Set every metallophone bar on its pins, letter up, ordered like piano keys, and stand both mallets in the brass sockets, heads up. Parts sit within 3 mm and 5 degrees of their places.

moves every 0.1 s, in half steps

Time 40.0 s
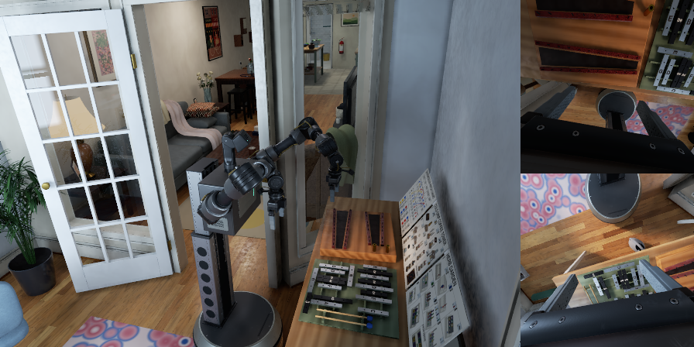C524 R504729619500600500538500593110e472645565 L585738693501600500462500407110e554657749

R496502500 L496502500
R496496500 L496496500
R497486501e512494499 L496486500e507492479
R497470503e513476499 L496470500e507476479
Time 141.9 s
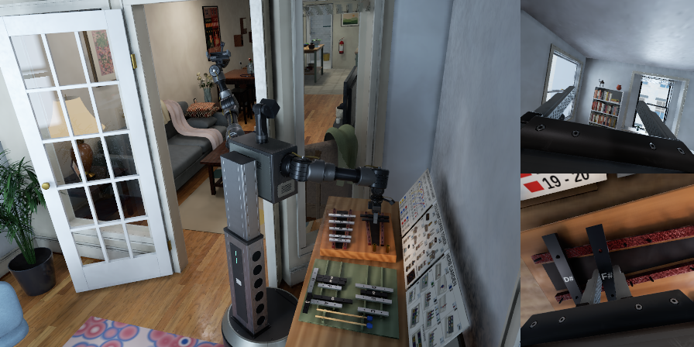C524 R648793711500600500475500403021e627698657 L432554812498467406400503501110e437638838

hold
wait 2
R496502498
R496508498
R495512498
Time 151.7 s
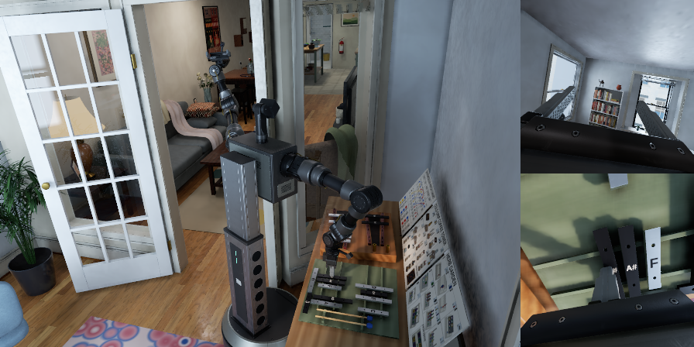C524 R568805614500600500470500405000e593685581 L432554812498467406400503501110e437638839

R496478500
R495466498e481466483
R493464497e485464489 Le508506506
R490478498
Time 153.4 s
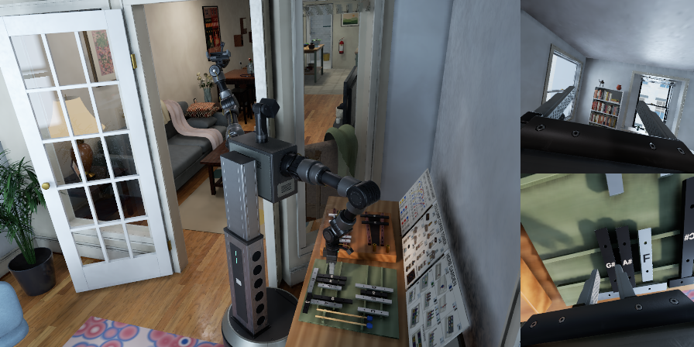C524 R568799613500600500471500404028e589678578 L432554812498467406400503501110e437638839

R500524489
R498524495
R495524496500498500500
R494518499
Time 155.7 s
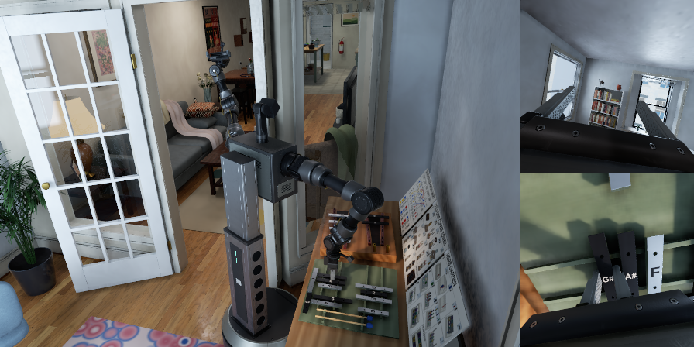C524 R569809612500600500474500403021e594688582 L433554812498467406400503501110e437638839

R495480498
R495448498
R496416500
R498398505e446404465
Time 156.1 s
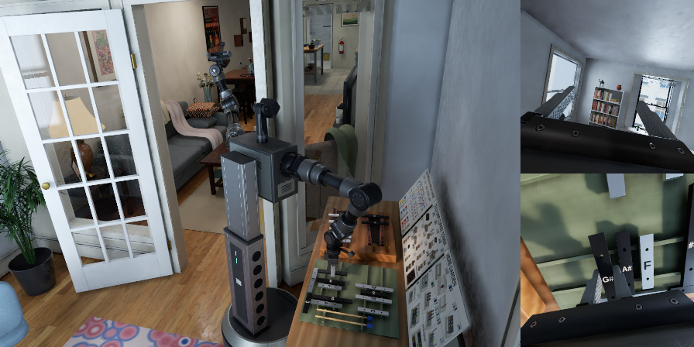C524 R569800612500600500474500403021e589678578 L433554812498467406400503501110e437638839

R518408523
R545434546
R569466570
R577488583
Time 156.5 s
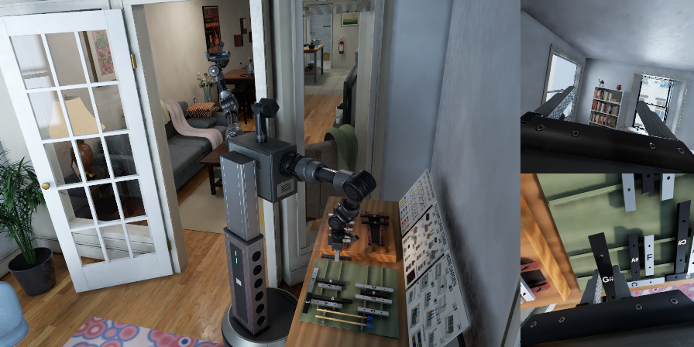C524 R577785621500600501474501403021e585668575 L432554812498467406400503501110e437638839

R577500592
R574504594
R572502594
R573502592
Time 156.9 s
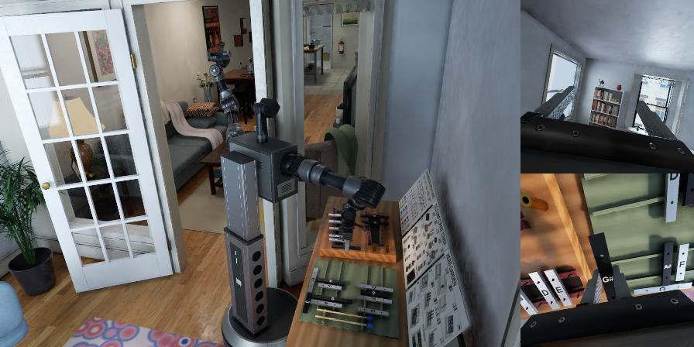C524 R593784639500600501474501403021e597682584 L433554812498467406400503501110e437638839

R575502591
R577502592e570562593
R579502592
R577502592
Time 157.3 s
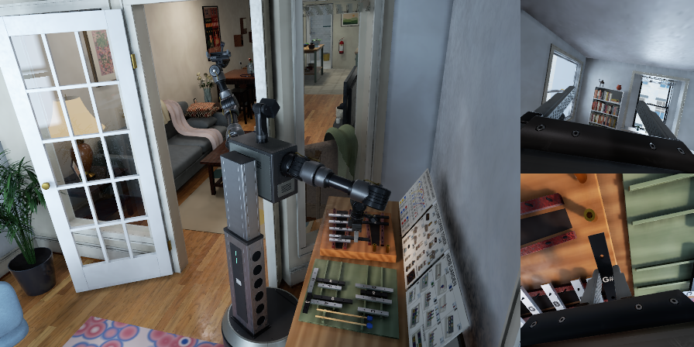C524 R609784657500600501474500404021e609693599 L433554812498467406400503501110e437638839

R574502590500498500500e559524603
R574500590e559502612
R575498591e556488615
R577500592e550488619
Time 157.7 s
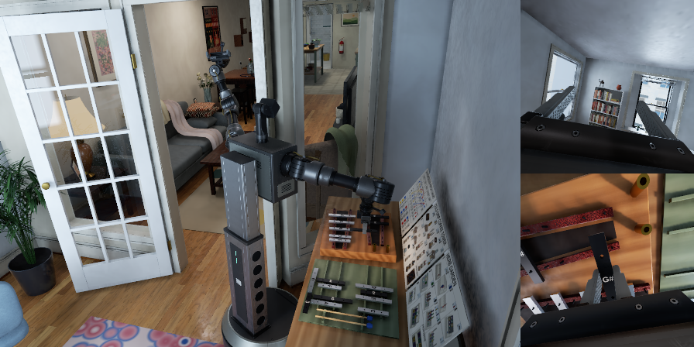C524 R624784676499600500475500403021e619694617 L432554812498467406400503501110e437638839

R577500592e543486620
R578500590e534494620
R573508585e526502619
R564522577499498497500
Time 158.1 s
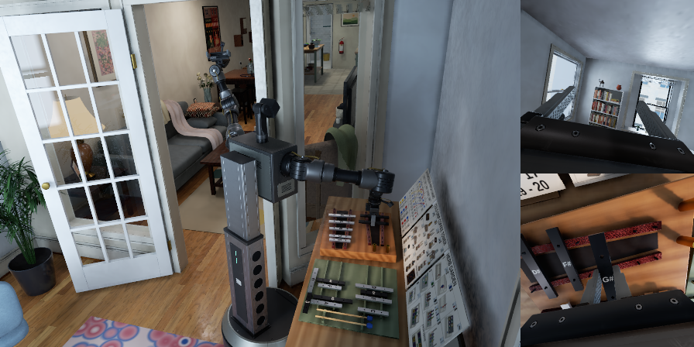C524 R640785693499600500475500403021e626692636 L433554813498467406400503501110e437638839

R545536555
R522544530
R506538507
R499520497
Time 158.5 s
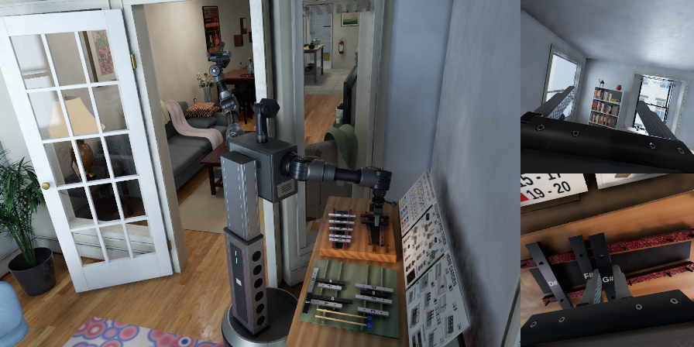C524 R647792702500600500475500403021e627696648 L433554813498467406400503501110e437638839

hold
hold
hold
hold
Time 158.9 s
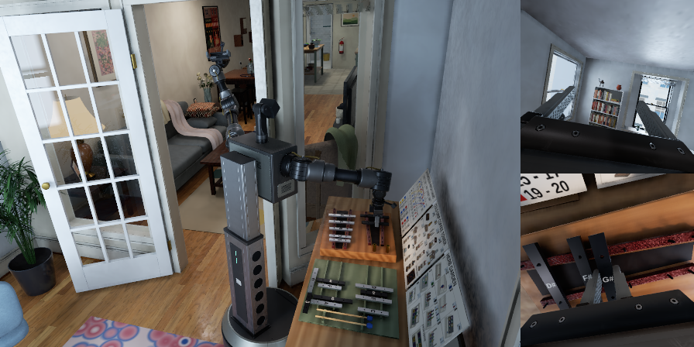C524 R647793701500600500475500403021e627696647 L432554812498467406400503501110e437638839

hold
hold
R499498497
hold
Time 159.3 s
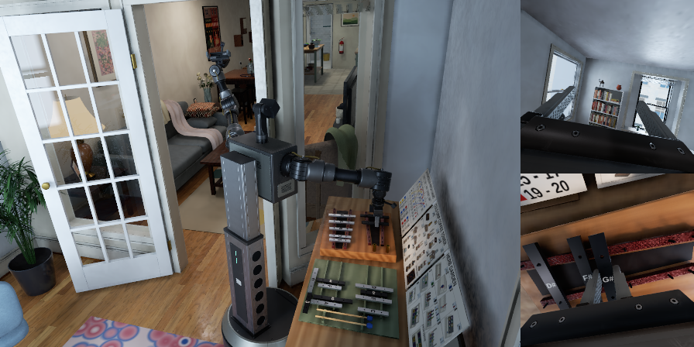C524 R647793701500600500475500403021e627696647 L432554812498467406400503501110e437638839

hold
hold
R496502500
R494506499
R494510499
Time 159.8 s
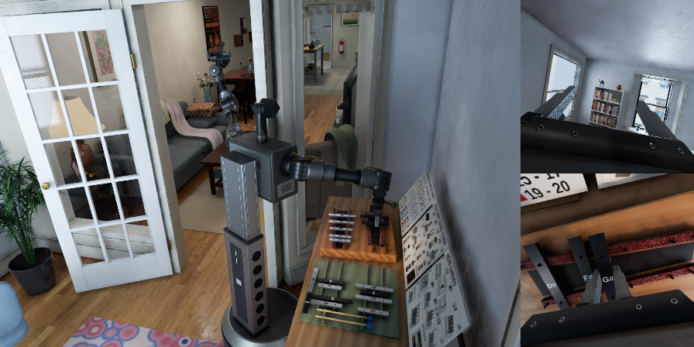C524 R647793701500600500475500403021e627697648 L432554813498467406400503501110e437638839

R494512499
R496512500
R496512500
R496512498
